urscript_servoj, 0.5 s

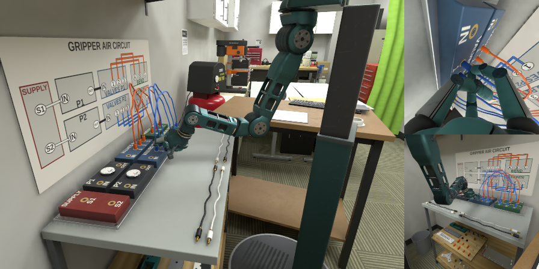R joints -45 14 95 -15 -90 39, 528 279 929, 90 6 -43, 43 1 90, 15, tips 0 29 106, 6 4 149, -10 6 150. Torso joints 726. Base. Camera -162 966 1350, 52 -78 -36, -83 -56 0
servoj([-0.7769, 0.2514, 1.6633, -0.2622, -1.5726, 0.6792])
rq_move(228)
set_thumb([0.000, 0.029, 0.106])
set_index([0.006, 0.004, 0.149])
set_middle([-0.010, 0.006, 0.150])
set_torso([0.726])
set_base([0.000, 0.000, 0.0000])

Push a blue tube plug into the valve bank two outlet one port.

servoj([-0.7739, 0.2532, 1.6703, -0.2598, -1.5848, 0.6732])
rq_move(213)
set_thumb([0.000, 0.029, 0.105])
set_index([0.015, 0.009, 0.148])
set_middle([-0.018, 0.010, 0.149])
set_base([0.000, 0.000, -0.0001])
